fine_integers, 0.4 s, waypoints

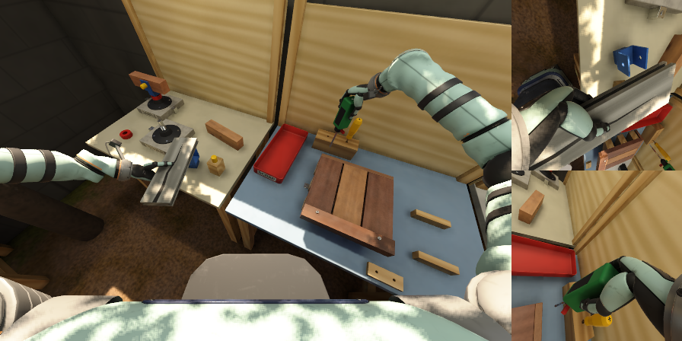R 602 -318 1089, -2 1 -100, 95 30 -2, 36, tips 13 14 104, 18 63 105, 4 63 105. L 438 284 989, 37 -93 -2, 4 -1 100, 15, tips 13 -25 104, 19 -53 105, 4 -53 105. Base. Head 0 52. Camera 91 0 1457, 58 0 -82, 0 -100 0
60179,-31775,108898,-18494,-25098,125,3587,1311,1448,10433,1801,6258,10536,369,6332,10517,43767,28430,98921,15640,3316,2640,1484,1300,-2543,10392,1911,-5271,10519,409,-5305,10543,0,0,0,-13,9077

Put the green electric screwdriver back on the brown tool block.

67309,-33498,108119,-23897,-20199,13,2059,1583,4646,9346,1749,4118,9902,312,5303,10217,43720,28439,99007,15610,3313,2633,0,1724,-5316,9109,1631,-2968,9418,415,-4354,10131,2,10,1,7,9056
